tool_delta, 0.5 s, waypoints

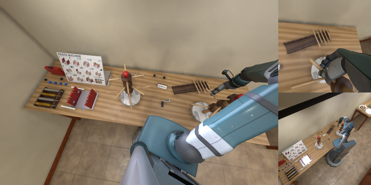R 540 639 290, -51 79 -33, 67 61 43, 6, tips 16 36 124, 24 57 125, 7 57 125. Base. Camera 1736, 0 90 43, 100 0 0

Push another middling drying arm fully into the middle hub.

R497496500500498497494t500524490i497488495m499490495 B500500500
